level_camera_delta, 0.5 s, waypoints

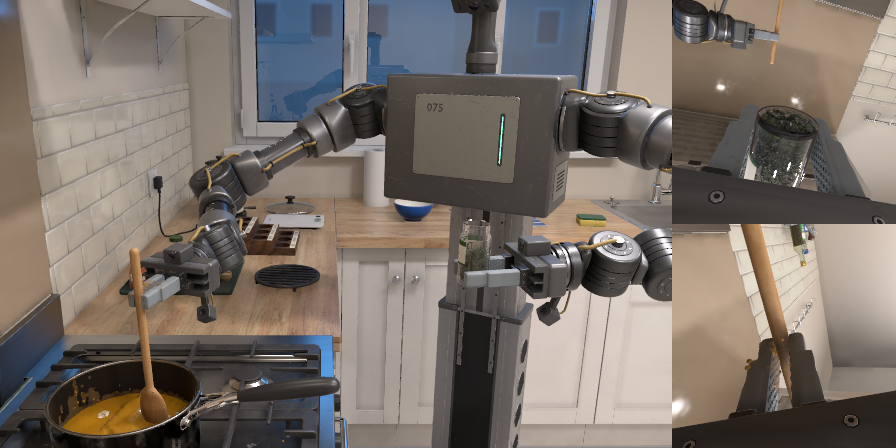R -268 324 801, -32 4 -95, 95 0 -32, 11. L 187 286 811, -99 4 -10, 10 0 -99, 42. Base. Camera 1496, 0 26 97, 100 -1 0

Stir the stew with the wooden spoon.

R431500461500500500489 L500500500500500500491 B500500500
